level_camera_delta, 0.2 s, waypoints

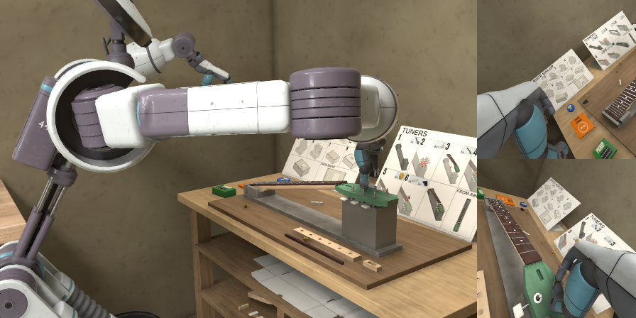R 341 397 1317, -1 100 -1, 38 1 92, 0, tips 24 43 133, 27 71 135, 9 55 88. L -83 214 1880, 1 100 0, -94 1 -35, 42, tips 22 -16 147, 21 -101 148, 9 -55 93. Base. Camera 566, -1 23 97, 100 4 0

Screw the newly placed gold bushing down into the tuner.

R499501499500530499500t501505499i501496498m500500496 L500500500t499499500i500500500m500500499 B500500500
